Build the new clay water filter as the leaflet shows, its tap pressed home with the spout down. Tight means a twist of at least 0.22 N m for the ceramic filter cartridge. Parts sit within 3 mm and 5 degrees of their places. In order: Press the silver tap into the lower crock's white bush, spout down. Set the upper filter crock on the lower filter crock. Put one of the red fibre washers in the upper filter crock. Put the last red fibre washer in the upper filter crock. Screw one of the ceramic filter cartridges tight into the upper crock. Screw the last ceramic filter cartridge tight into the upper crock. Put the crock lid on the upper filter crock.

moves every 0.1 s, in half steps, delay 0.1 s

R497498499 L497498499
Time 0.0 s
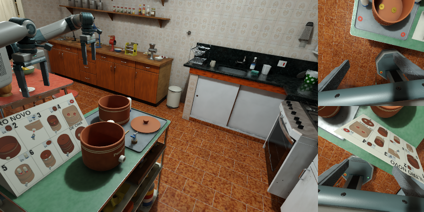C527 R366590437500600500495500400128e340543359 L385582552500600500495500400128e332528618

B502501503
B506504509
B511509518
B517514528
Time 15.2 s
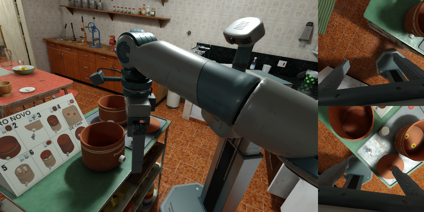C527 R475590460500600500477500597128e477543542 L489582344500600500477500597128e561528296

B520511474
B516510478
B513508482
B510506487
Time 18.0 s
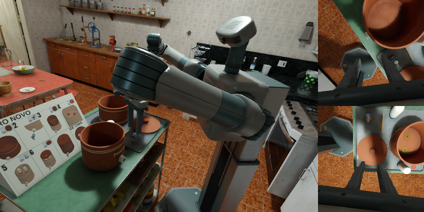C527 R494596506500600500412500548036e509554584 L482624426501600500433500574047e493527343

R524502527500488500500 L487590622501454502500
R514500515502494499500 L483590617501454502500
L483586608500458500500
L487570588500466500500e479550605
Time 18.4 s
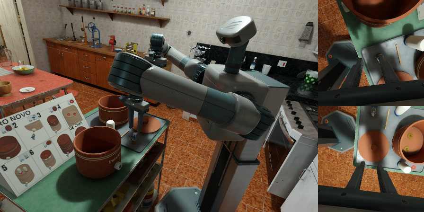C527 R498597511500600500409500541036e516556589 L480639447500600500416500554046e485535366

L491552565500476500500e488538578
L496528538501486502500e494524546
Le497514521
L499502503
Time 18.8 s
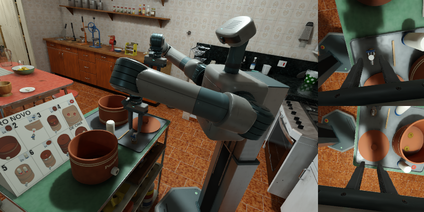C527 R498597511500600500409500541036e516556588 L479648458501600499409501542046e482542381

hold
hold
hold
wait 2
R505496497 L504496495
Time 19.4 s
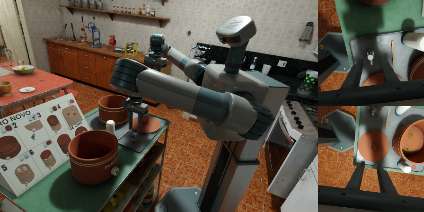C527 R498597511500600500409500541036e516556589 L479648458500600500409501541046e482542382

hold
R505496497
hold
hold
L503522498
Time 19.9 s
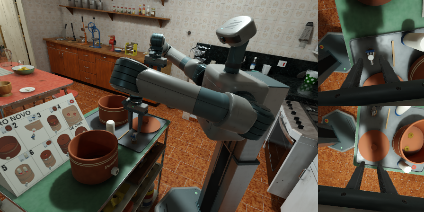C527 R498597511500600500409500541036e516556588 L479648457500600500409500541046e482542381

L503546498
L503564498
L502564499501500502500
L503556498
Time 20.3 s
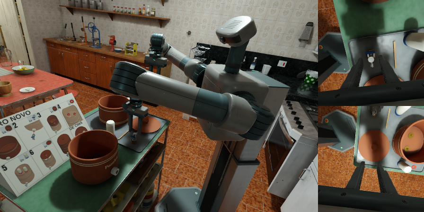C527 R498597511500600500409500541036e516556588 L479654457501600500409501541046e481546382

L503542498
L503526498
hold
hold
